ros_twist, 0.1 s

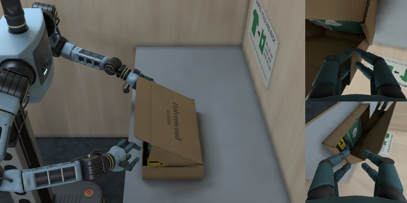R 436 -229 193, 55 69 -47, 17 45 88, 26, tips 19 -21 131, 19 21 131, -19 21 131, -19 -21 131. L 513 187 143, 84 -40 -36, 33 92 -23, 0, tips 18 5 131, 19 -9 131, -19 -8 131, -19 6 130. Base. Camera 515 -1126 1222, 0 75 -66, 100 -1 -1

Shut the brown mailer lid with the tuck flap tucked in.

right_twist: {linear: {x: 0.000, y: 0.003, z: 0.063}, angular: {x: 0.51, y: 0.26, z: 0.00}}
right_gripper: {position: 0.027}
right_thumb: {thumb_x: 0.000, thumb_y: 0.000, thumb_z: 0.000}
right_index: {index_x: 0.000, index_y: 0.009, index_z: 0.000}
right_middle: {middle_x: 0.000, middle_y: 0.009, middle_z: 0.000}
right_ring: {ring_x: 0.000, ring_y: 0.000, ring_z: 0.000}
left_twist: {linear: {x: 0.000, y: 0.000, z: 0.000}, angular: {x: 0.00, y: 0.00, z: 0.00}}
left_gripper: {position: 0.000}
left_thumb: {thumb_x: 0.000, thumb_y: 0.000, thumb_z: 0.000}
left_index: {index_x: 0.000, index_y: 0.000, index_z: 0.000}
left_middle: {middle_x: 0.000, middle_y: 0.000, middle_z: 0.000}
left_ring: {ring_x: 0.000, ring_y: 0.000, ring_z: 0.000}
cmd_vel: {linear: {x: 0.000, y: 0.000}, angular: {z: 0.00}}
